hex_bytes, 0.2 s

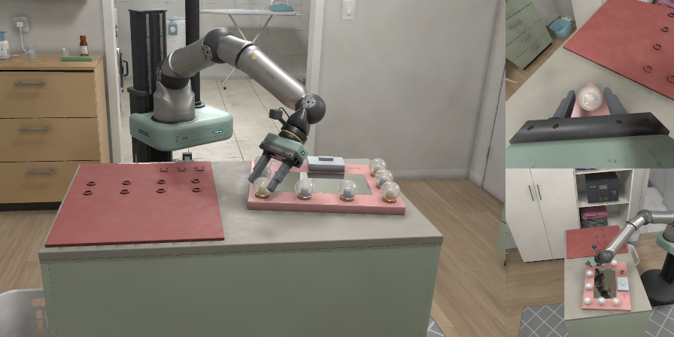R 37 502 1236, -52 71 -48, -68 -1 73, 55. Base. Camera 563, 1 35 94, 100 -3 0

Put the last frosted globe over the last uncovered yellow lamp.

92081A6CC8017E57FF5DB800800800
